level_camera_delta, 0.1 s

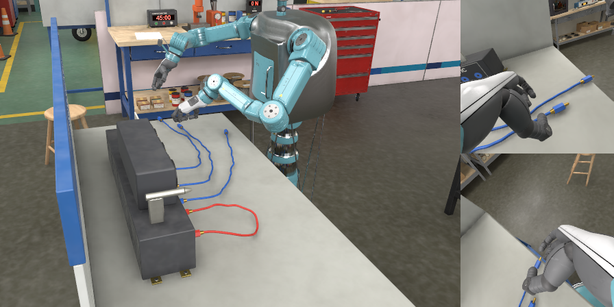R -301 568 1779, -10 62 -78, -54 62 57, 25, tips 16 19 106, 16 74 107, 7 44 74. L -176 663 1643, -23 90 37, 85 0 52, 24, tips 17 -20 106, 16 -74 107, 6 -43 75. Base. Camera 710, 1 44 90, 100 -2 0

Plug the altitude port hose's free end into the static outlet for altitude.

R500500500500500500501t500500500i500501500m500500500 L495519507496501498501t499500500i500499499m500500500
